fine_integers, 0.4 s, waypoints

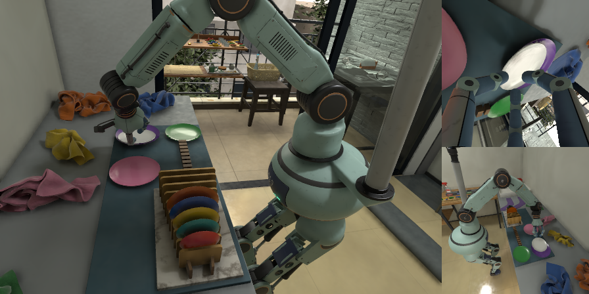R 500 -201 78, -6 -56 -83, -8 -82 56, 24, tips 0 -20 146, 18 10 146, -17 10 146. Base. Camera 439 627 548, -24 -81 -53, -97 23 9
49990,-20131,7823,25401,-1245,-419,2430,0,-2015,14630,1750,960,14600,-1749,1039,14627,0,0,0

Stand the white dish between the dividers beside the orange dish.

50185,-18978,5956,24397,-1215,-433,2463,0,-2023,14630,1762,959,14595,-1756,1082,14651,-21,-11,-2
